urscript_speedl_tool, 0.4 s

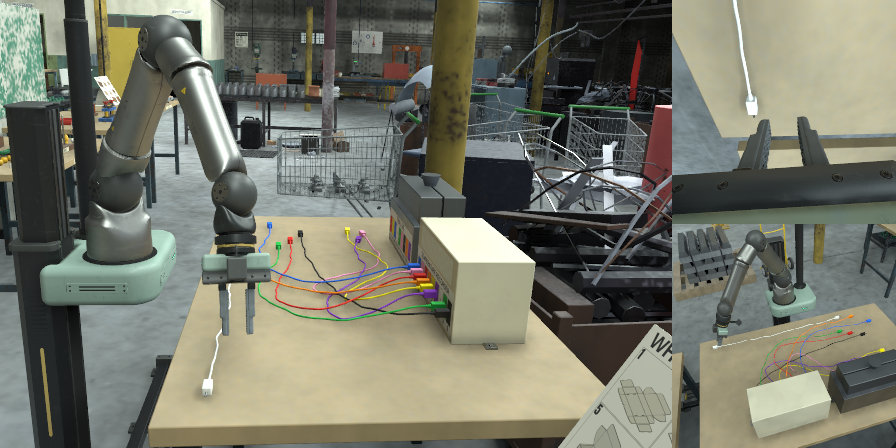R -147 441 926, 8 92 -38, 98 -1 18, 28. Base. Camera 533, 1 27 96, 100 -3 0

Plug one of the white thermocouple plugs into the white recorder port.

speedl(in_tool([-0.047, -0.107, 0.078, 0.09, -0.01, 0.17]), a=5)
rq_move(191)
set_base([0.000, 0.000, 0.000])
